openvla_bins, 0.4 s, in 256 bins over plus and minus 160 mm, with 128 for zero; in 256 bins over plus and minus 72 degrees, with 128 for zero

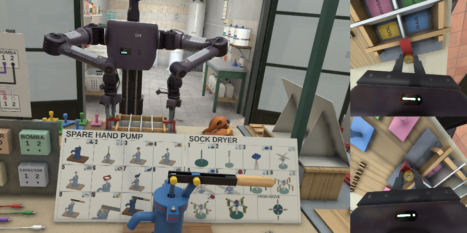R -357 -4 1573, -8 94 34, 65 -21 73, 27. L -20 11 1611, -9 94 34, 24 -31 92, 27. Base. Camera 664, 8 -94 -34

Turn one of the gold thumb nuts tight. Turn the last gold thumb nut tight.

128 128 128 124 163 141 85 128 127 127 125 163 141 96 128 128 128
